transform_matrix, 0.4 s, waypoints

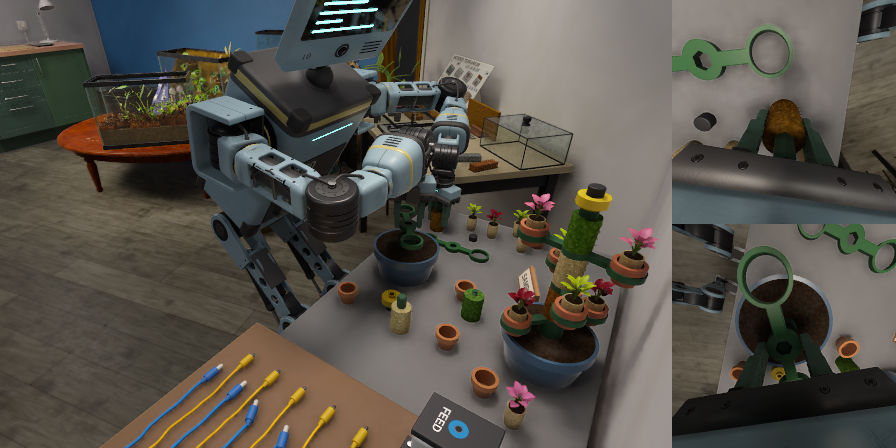R 410 -2 854, 0 0 -100, 83 56 0, 44. L 388 257 736, 0 0 -100, -95 32 0, 44. Base. Camera 800 -826 1373, -52 69 -50, 81 59 -2
right matrix: -0.557 0.830 0.004 0.410 0.830 0.557 -0.002 -0.002 -0.004 0.002 -1.000 0.854; gripper: 0.044
left matrix: -0.317 -0.948 -0.001 0.388 -0.948 0.317 0.000 0.257 0.000 0.001 -1.000 0.736; gripper: 0.044
base: 0.000 0.000 0.000

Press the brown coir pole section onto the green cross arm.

right matrix: -0.557 0.830 0.004 0.410 0.830 0.557 -0.002 -0.002 -0.004 0.002 -1.000 0.848; gripper: 0.036
left gripper: 0.028
